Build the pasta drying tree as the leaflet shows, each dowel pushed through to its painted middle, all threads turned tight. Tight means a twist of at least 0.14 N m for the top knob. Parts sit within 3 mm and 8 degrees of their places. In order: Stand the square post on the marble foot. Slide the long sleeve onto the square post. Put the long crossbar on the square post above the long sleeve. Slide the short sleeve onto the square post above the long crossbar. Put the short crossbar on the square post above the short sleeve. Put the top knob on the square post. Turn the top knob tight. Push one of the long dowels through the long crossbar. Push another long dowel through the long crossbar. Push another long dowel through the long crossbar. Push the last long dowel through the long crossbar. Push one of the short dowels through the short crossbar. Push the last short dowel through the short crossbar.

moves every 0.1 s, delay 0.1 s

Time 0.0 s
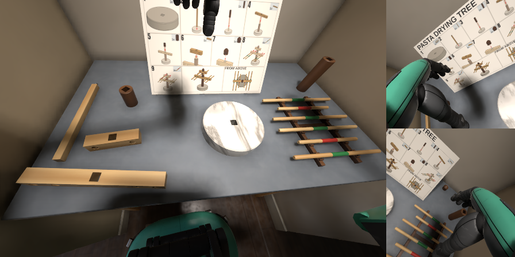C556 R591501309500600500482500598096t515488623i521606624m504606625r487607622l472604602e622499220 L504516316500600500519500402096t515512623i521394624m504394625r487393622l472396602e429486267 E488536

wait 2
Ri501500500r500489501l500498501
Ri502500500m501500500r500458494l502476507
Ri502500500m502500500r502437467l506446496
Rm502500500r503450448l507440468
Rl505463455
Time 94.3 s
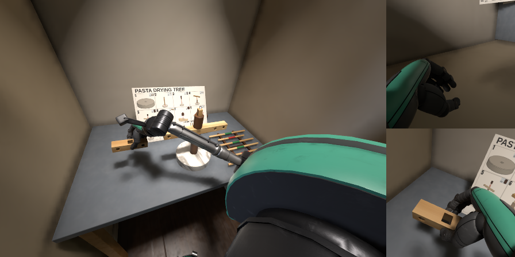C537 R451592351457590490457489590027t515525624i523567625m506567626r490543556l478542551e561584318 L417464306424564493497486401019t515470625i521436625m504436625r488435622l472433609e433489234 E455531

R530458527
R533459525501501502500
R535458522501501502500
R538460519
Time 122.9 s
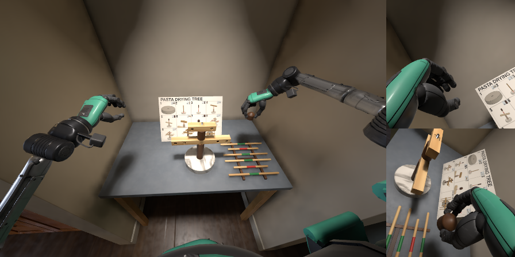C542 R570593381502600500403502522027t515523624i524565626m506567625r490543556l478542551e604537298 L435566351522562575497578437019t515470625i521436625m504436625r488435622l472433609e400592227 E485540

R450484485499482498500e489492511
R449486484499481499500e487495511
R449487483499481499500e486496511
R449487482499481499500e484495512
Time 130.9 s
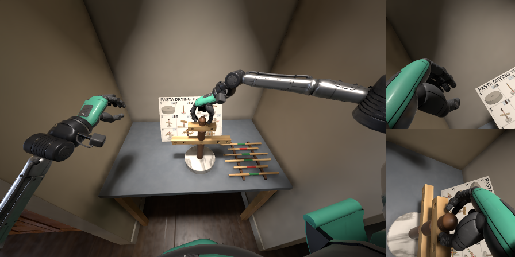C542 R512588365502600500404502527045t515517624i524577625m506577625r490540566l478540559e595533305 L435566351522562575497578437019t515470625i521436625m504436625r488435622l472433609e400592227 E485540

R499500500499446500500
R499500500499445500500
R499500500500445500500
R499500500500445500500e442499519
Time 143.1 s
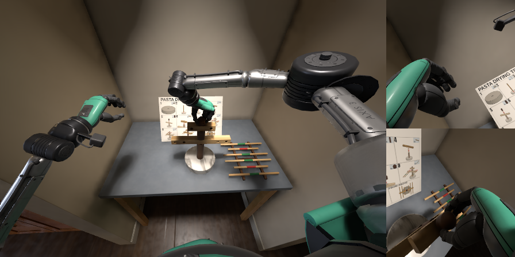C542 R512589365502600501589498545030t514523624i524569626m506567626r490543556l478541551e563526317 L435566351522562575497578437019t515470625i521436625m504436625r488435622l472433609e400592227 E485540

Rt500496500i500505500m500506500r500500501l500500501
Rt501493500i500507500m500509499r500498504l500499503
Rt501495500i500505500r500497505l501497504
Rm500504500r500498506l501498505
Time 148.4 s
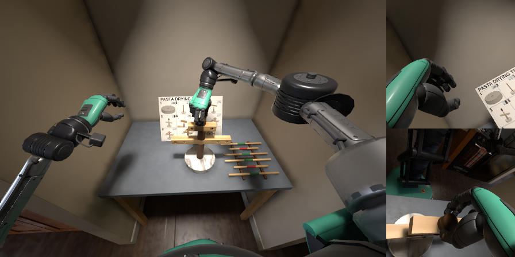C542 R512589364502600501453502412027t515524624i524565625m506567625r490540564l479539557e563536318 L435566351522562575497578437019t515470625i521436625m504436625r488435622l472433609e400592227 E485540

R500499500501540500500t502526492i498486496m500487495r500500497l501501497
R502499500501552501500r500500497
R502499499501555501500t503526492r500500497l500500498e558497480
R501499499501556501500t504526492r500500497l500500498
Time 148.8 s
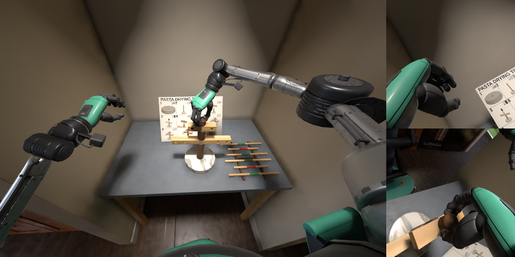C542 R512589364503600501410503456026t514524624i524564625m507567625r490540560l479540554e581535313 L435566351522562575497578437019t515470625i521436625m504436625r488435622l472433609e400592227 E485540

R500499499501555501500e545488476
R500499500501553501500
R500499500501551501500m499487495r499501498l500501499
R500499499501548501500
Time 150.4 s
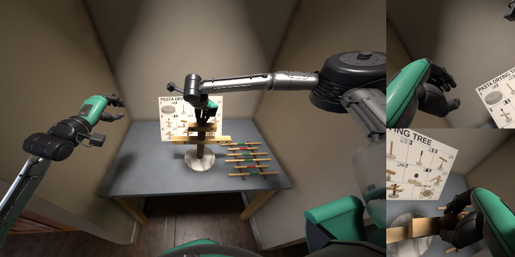C542 R513589365501600501571498571026t515524624i524564626m506566625r490542556l478541551e572525315 L435565351522562575497578437019t515470625i521436625m504436625r488435622l472433609e400592227 E485540

R499500498500536499500t501508498i499496499m500496499
R500499498500516499500t500499500i499500500m501500500
Rt500499500i499501500m500501500
Rt500499500i500502500m500502499
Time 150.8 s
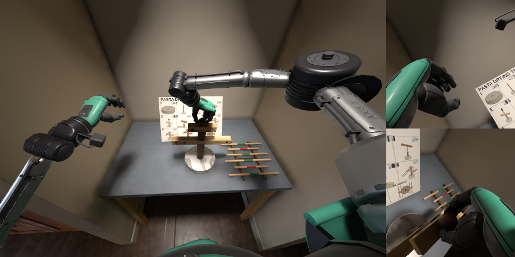C542 R512589364502600501589498545030t515522625i524566626m506568626r490542556l478541551e564526317 L435566351522562575497578437019t515470625i521436625m504436625r488435622l472433609e401592227 E485540

Rt500499500i500502500
Rt500496500i500506500m500505500r500500501l500500501
Rt500493499i500510499m500508500r500500503l500500503
R500500500t500496500r500499503l500499503
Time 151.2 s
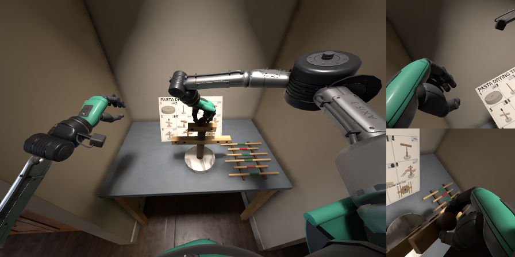C542 R512589364502600501589498545040t515518624i524573626m506573625r490542558l478541552e564526317 L435566351522562575497578437019t515470625i521436625m504436625r488435622l472433609e400592227 E485540

Rr500498506l501498505
R500500500500498500500i500501500l500499503
R500500500499482500500r500499504l500500503
R500500500499462500500r500500502l500500502e531490492
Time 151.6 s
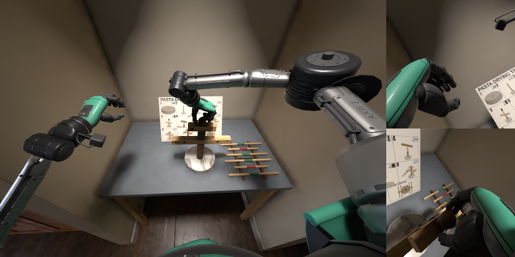C542 R512589364502600501585498552046t515516624i524577625m506577625r490540563l478540557e566526317 L435566351522562575497578437019t515470625i521436625m504436625r488435622l472433609e401592227 E485540

R501499500499449500500r500500502
R501499499500445500500r500500502
R501499499499445500500l501500501e546499482
R501500499499445500500
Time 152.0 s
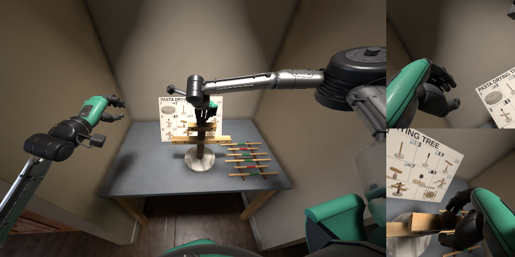C541 R512589364502600500529499596045t515516624i524577625m506577625r490540566l478540559e583523312 L435566351522562575497578437019t515470625i521436625m504436625r488435622l472433609e400592227 E485540

R500499500499446501500
R500499500499446501500l500499501e535504479
R500498500500449501500
R500498501500452501500
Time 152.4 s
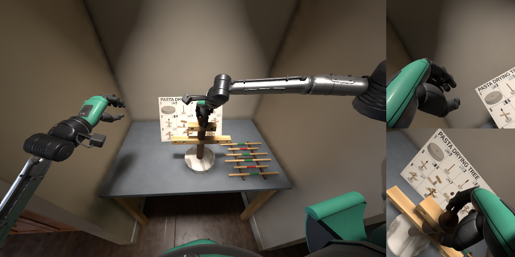C542 R512589364503600500457501590045t515516624i524577625m506577625r490540566l479539560e596525304 L435566351522562575497578437019t515470625i521436625m504436625r488435622l472433609e400592227 E485540

R500499501500455501500
R500499502499456501500
R500500502499456501500
R500499502499454500500
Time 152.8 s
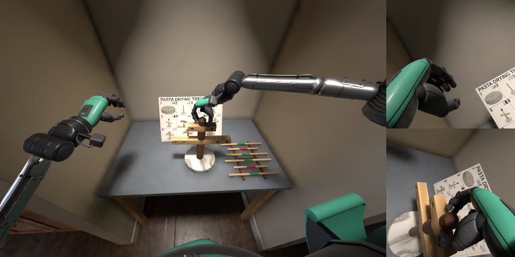C542 R512589364502600501413502548045t515516624i524577625m506577625r490540566l479539560e598528303 L435566351522562575497578437019t515470625i521436625m504436625r488435622l472433609e400592227 E485540

R500500501499450500500
R500500500499447500500
R499500500499446501500
R499499500499445500500
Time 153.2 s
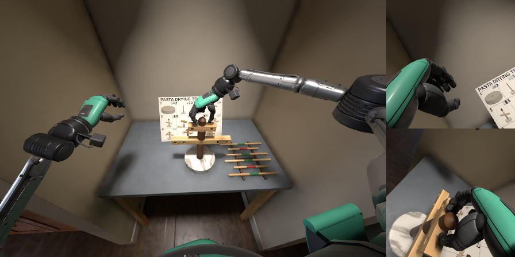C542 R513589364502600501402502480045t515516624i524577625m506577625r490540566l479539560e588535310 L435566351522562575497578437019t515470625i521436625m504436625r488435622l472433609e400592227 E485540

R499500500500445500500
R499501499500445499500e442500520
R500500500500448499500
R500499500500464499500
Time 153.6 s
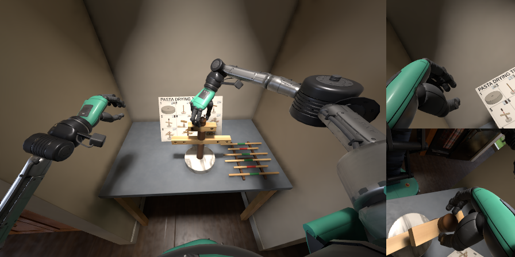C542 R512589364501600501442501419045t515516624i524577625m506577625r490540566l479539560e567536317 L435566351522562575497578437019t515470625i521436625m504436625r488435622l472433609e400592227 E485540

R500499500500484499500
hold
hold
hold
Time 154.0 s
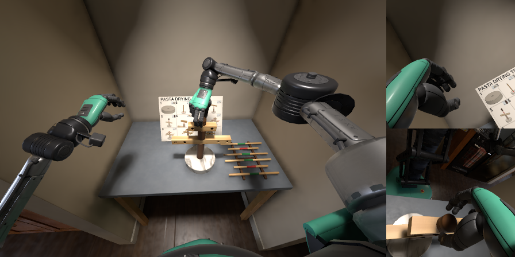C542 R512589364501600501454501411045t515516624i524577625m506577625r490540566l479539560e562536318 L435565351522562575497578437019t515470625i521436625m504436625r488435622l472433609e400592227 E485540

hold
R499500502500500499500
R499500503t500503500i500498500m500498500
Rt500505500i500496500m500495500
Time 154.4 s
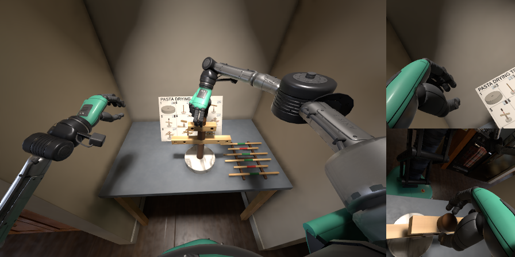C542 R512589365502600501454501411044t515517625i524576625m506577625r490540566l479539560e561536318 L435566351522562575497578437019t515470625i521436625m504436625r488435622l472433609e400592227 E485540

Rt500505500i500496500
R501500500t500505500i500496500m500496500
Rt500504500i500496500m500496500
Rt500504500i500496500m500496500
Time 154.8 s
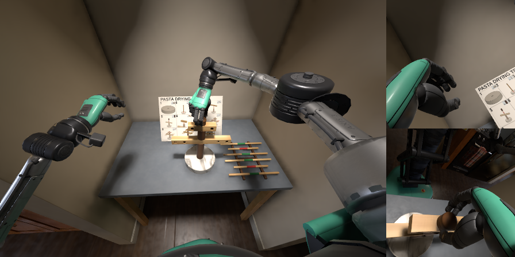C542 R512589365502600501454502411033t515523625i524571625m506571625r490540566l479539560e560536318 L435565351522562575497578437019t515470625i521436625m504436625r488435622l472433609e400592227 E485540

Rt500505500i500496500m500496500
Rt500500499i500496500m500495500
Rt500506499i500498500m500498500
Rt501516496i499495499m500495498r500500498l501501498
Rt502526492i499491497m500491496r500500497
Rt502526491i498489496m500489495r500500497l501500497
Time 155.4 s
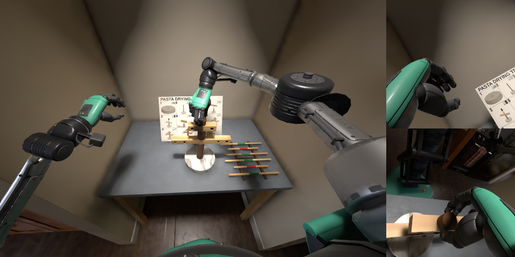C542 R512589365502600501454502411028t515526624i524569625m506568625r490540565l479539559e560536318 L435565351522562575497578437019t515470625i521436625m504436625r488435622l472433609e400592227 E485540

R500500500500503500500t502525492i498487496m499487495r500500497l500500497
R500500500500521500500r500500497e524497496
R500499500501541500500r500500497l500500498
R501499499501553500500r500500497l501501498
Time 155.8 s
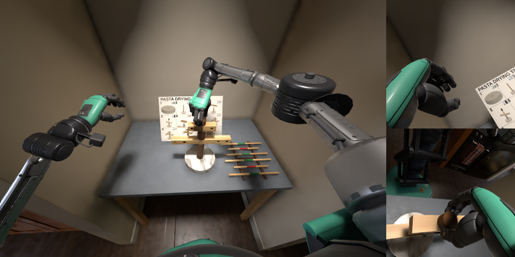C542 R512589365503600501439502421026t515527624i524568625m506568625r490540561l479540555e569535317 L435566351522562575497578437019t515470625i521436625m504436625r488435622l472433609e401592227 E485540

R501499499501556501500e560496480
R501499499501557501500r500501497l500501498
R500499499501556501500e547489476
R499499499502553501500 Le500499500
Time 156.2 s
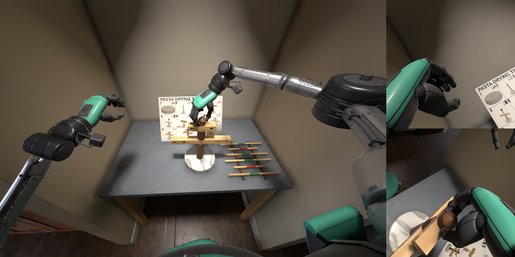C542 R512589365503600500401503485026t515527624i524568625m505568625r490540558l479541553e590533309 L435566351522562575497578437019t515470625i521436625m504436625r488435622l472433609e400592227 E485540

R499499499502550501500r499501499l500501498
R500499499501547501500
R500500499501545501500
R499499499501544501500r500502499
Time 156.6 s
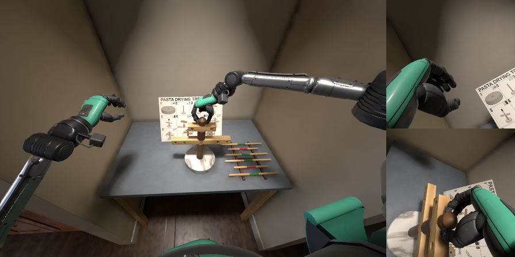C541 R512590365503600500414502551026t515526624i524568625m505567625r490541557l478542551e598527303 L435566351522562575497578437019t515470625i521436625m504436625r488435622l472433609e400592227 E485540

R499500500501545500500
R499500500501547500500
R499500500501551500500
R500500500501554500500
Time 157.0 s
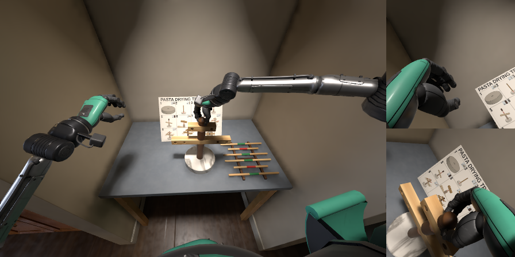C542 R512589365502600501460500592026t515527624i524568625m505567625r490543556l478542551e595524305 L435566351522562575497578437019t515470625i521436625m504436625r488435622l472433609e400592227 E485540

R500500501501556500500
R500500501501556499500
R500500501501557499500e451498521
R500500500500555499500
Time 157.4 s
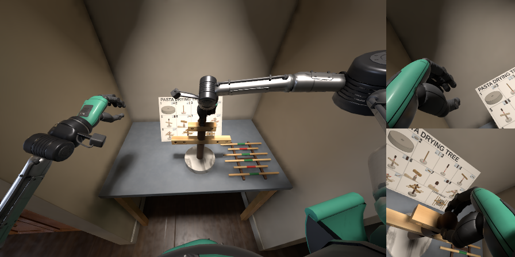C541 R512589365501600501534499594026t515527624i524568625m505567625r490543556l478542551e579524313 L435566351522562575497578437019t515470625i521436625m504436625r488435622l472433609e400592227 E485540

R500499499500539499500
R500500499500519499500
hold
hold
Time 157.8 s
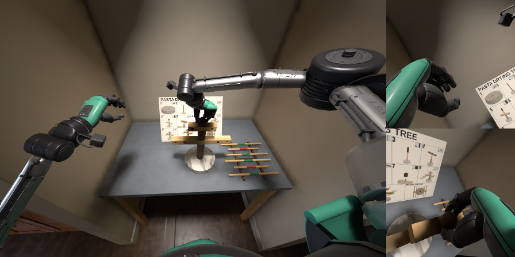C542 R512589365502600501571498570026t514527624i524568625m505568625r490543556l478542551e571525316 L435566351522562575497578437019t515470625i521436625m504436625r488435622l472433609e401592226 E485540

hold
hold
R500499500500517500500
R500499500500532500500e473505507
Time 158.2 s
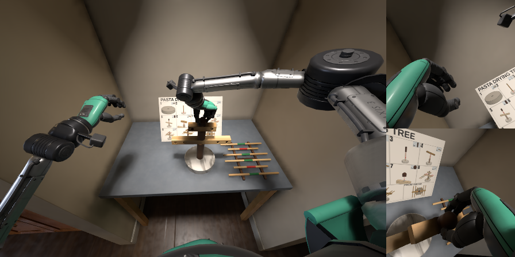C541 R512590365502600501572498569026t514527624i524568625m505568625r490543556l478542551e569525316 L435566351522562575497578437019t515470625i521436625m504436625r488435622l472433609e400592227 E485540

R499500500500527499500
R499500500500512499500
hold
hold
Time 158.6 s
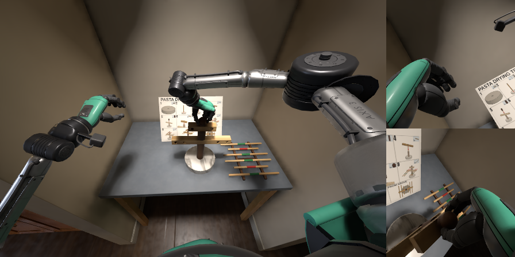C542 R512589365502600500590498544026t514527624i524568625m505568625r490543556l478542551e563526317 L435566351522562575497578437019t515470625i521436625m504436625r488435622l472433609e401592226 E485540

hold
hold
Rt503519495i499490498m500491497
Rt501506499i500497499m500497499
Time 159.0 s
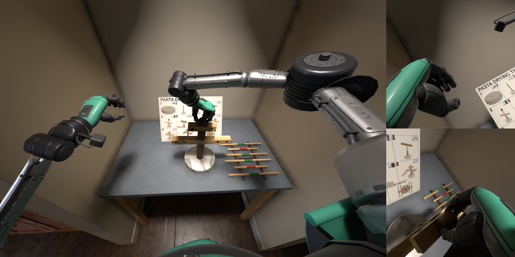C542 R512589365502600500590498545026t514527624i524568625m505568625r490543556l478542551e563526317 L435566351522562575497578437019t515470625i521436625m504436625r488435622l472433609e400592227 E485540

Rt500499500i500501500m500501500
Rt500499500m500501500
Rt500499500i500502500m500502500
Rt500498500i500502500m500502500
Rt500494500i500506500m500506500r500499501l500499501
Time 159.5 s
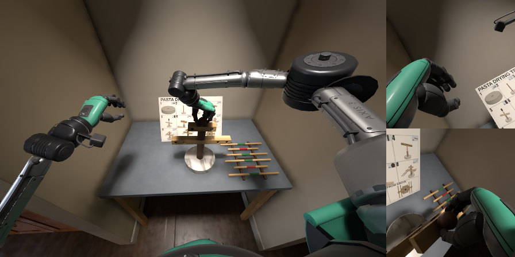C542 R512589365502600500590498545032t514524624i524571625m505570625r490543556l478542551e563526317 L435566351522562575497578437019t515470625i521436625m504436625r488435622l472433609e400592227 E485540

Rt500492500i500506500m500506500r500500503
Rt500494500i500504500m501505500r500499504l500499504
Rt501498500r500498507l500499503
R500499500500496500500l501499506
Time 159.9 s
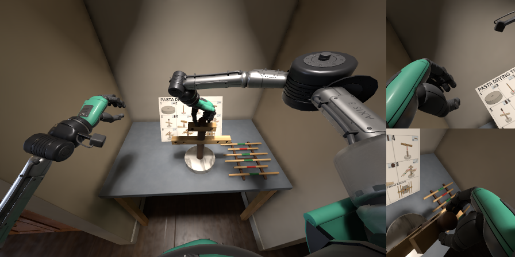C542 R512590365502600500590498545045t514517624i524577625m506577625r490541561l478540554e563526317 L435566351522562575497578437019t515470625i521436625m504436625r488435622l472433609e400592227 E485540

R500499500500478500500r500499504
R501499500500458500500r500500502l501499504e533490492
R501500499499446500500r500500502l500500502
R501499499499444500500l500500501
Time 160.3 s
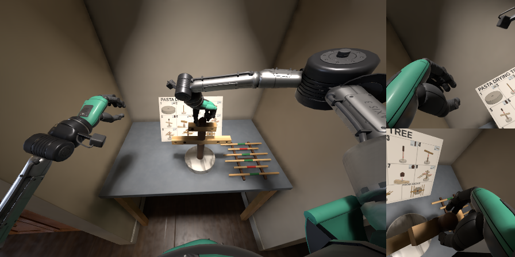C542 R512590365502600500559498581044t515517624i524577625m506577625r490540565l479539559e574524315 L435566351522562575497578437019t515470625i521436625m504436625r488435622l472433609e400592227 E485540

R501499499499444501500e547499481
R500499500499443501500
R499499500499443501500
R500499500499444500500
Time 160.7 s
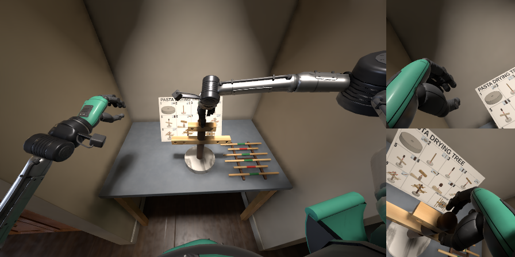C541 R512590365503600500485500599044t515517624i524577625m506577625r490540566l479539559e592525307 L435566351522562575497578437019t515470625i521436625m504436625r488435622l472433609e400592227 E485540

R500499500500449501500e524505484
R500499501500453501500
R500499501499456501500
R500499501499457501500
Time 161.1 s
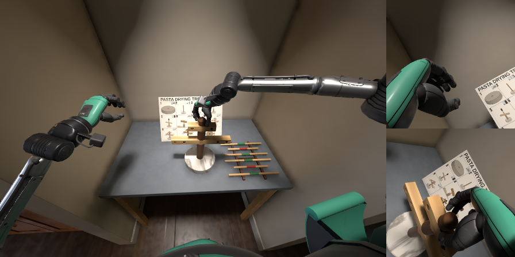C542 R512589365503600501427502568044t515517624i524577625m506577625r490540566l479539559e598527303 L435566351522562575497578437019t515470625i521436625m504436625r488435622l472433609e400592227 E485540

R500499502499457501500
R500499501499453500500e486526512
R500500501499447500500
R500501500499444500500
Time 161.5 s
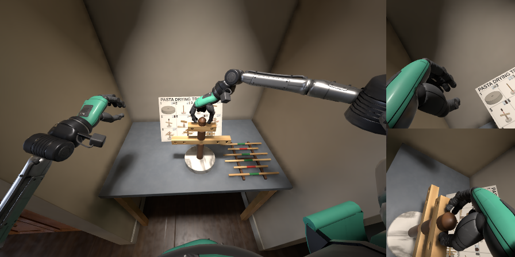C541 R512590365503600500401503510044t515517624i524577625m506577625r490540566l479539559e593536307 L435566352522562575497578437019t515470625i521436625m504436625r488435622l472433609e400592227 E485540

R499500501499443501500
R499500500499443500500
R499500500499444500500e442500521
R499499499500460499500
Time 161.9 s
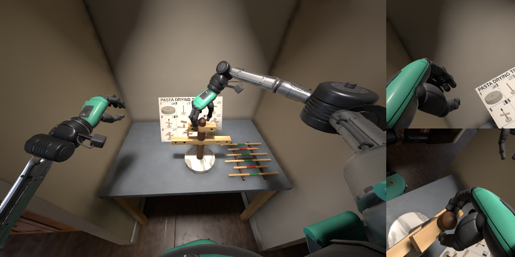C542 R512590365501600500422501437044t515517624i524577625m506577625r490540566l479539559e574539315 L435566351522562575497578437019t515470625i521436625m504436625r488435622l472433609e400592226 E485540

hold
hold
R502499500500500499500
hold
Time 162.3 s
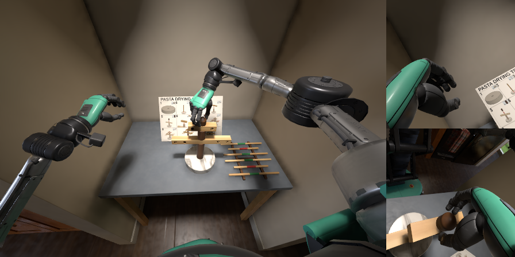C542 R512589365502600500434501425044t515517624i524577625m506577625r490540566l479539559e569537317 L435565351522562575497578437019t515470625i521436625m504436625r488435622l472433609e400592227 E485540

hold
R499502501501500500500
R499503501t500503500i500498500m500497500
Rt500505500i500495500m500495500
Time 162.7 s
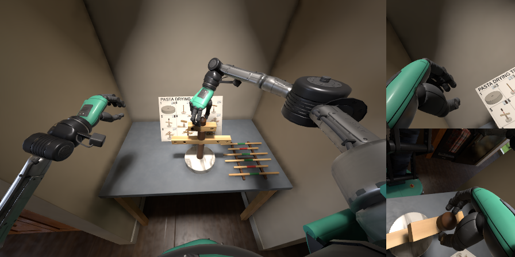C542 R512590365502600501434502425043t515518624i524576625m506576625r490540566l479539559e569538317 L435566351522562575497578437019t515470625i521436625m504436625r488435622l472433609e400592227 E485540

R500500500t500505500m500495500
Rt500504500i500496500m500495500
Rt500504500i500496500m500495500
Rt500504500i500496500m500495500
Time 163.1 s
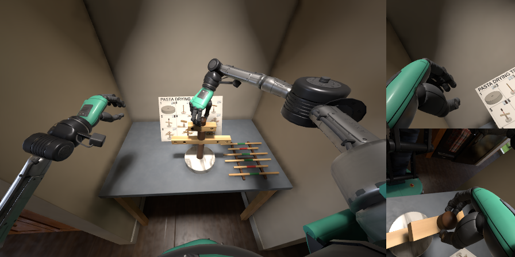C542 R512590365502600501434502425032t515523624i524570625m506569625r490540566l479539559e569538317 L435566351522562575497578437019t515470625i521436625m504436625r488435622l472433609e400592227 E485540

Rt500504500i500496500m500495500
Rt500499500i500501500m500495500
Rt500509498i499497499m500496498r500500499
Rt501520495i499492498m500493497r500500497l500500497
R500500500500503500500t501521494l501500497
R500499500500515500500t501518495i499492498r500500497
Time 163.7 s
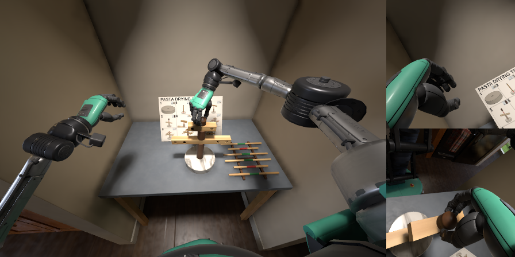C542 R512590365502600501434502425027t515526624i524568625m506566625r490540564l478539558e569538317 L435566351522562575497578437019t515470625i521436625m504436625r488435622l472433609e400592227 E485540

R500499499500530500500i498491498m499491497r500500497l501501498
R501499499501538501500l501500498
R501499499501538501500t503520495i498489498m499489496r500500497l500500498e540497484
R501499499500525501500t503522493i499488497m500488495l500500498
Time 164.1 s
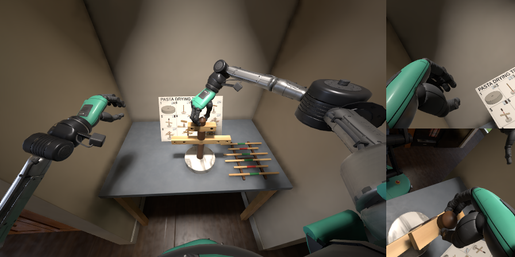C542 R512590365502600501410502457026t514526624i524568625m506566625r490540561l479540555e583538312 L435566351522562575497578437019t515470625i521436625m504436625r488435622l472433609e400592227 E485540

R499499500500511501500t504524492r500501497l500500498
Rt506525492i498488497m500488495l500501498
R499499500r500501498
Rl500501499
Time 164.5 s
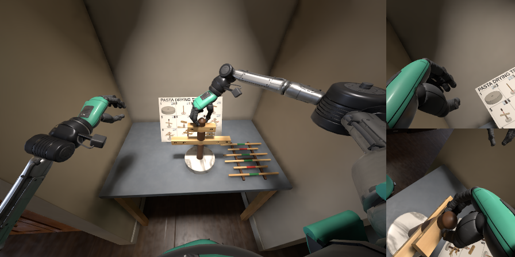C541 R512591365501600501404502472026t513526624i524567625m506566625r490541558l479540552e585538311 L435567352522562575497578437019t515470625i521436625m504436625r488435622l472433609e400592226 E485540

Ri498488496r499501499l500501499
hold
hold
Rt507525492r500501499
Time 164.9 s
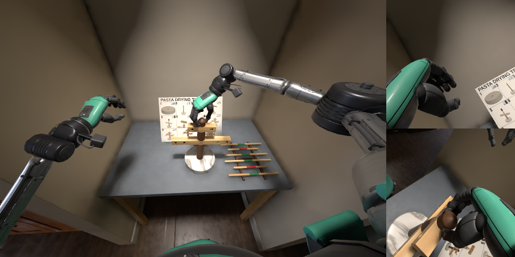C541 R512591365501600501404502472026t513526624i524567625m506566625r490542556l478541551e585538311 L435566352522562575497578437019t515470625i521436625m504436625r488435622l472433609e400592226 E485540

R500498499
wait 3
R500499500500509500500
R500499500500518500500
R500498499500523500500t508526492
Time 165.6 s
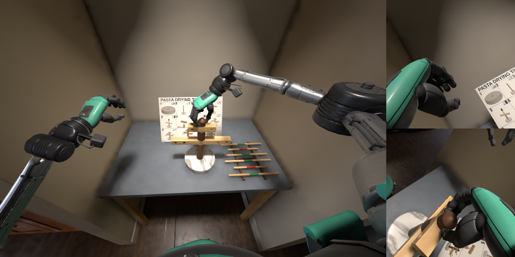C541 R512591365502600501402502478026t514526624i524567625m506566625r490543556l478541551e588538310 L435566352522562575497578437019t515470625i521436625m504436625r488435622l472433609e400592226 E485540

R500498499501522500500
R500498499501514500500
R500499499500506501500
hold
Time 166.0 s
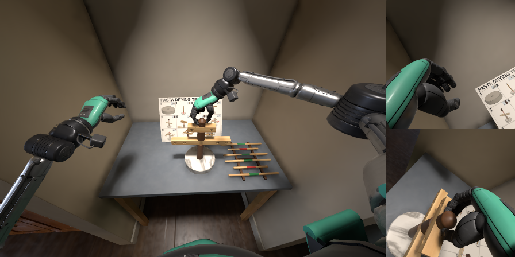C541 R512590365502600501400502502025t513526624i525568625m506565625r490543556l478541551e592537307 L435566352522562575497578437019t515470625i521436625m504436625r488435622l472433609e400592226 E485540

hold
Rt509525491i497486496
R500499499500506500500e504494498
R500499499500516500500
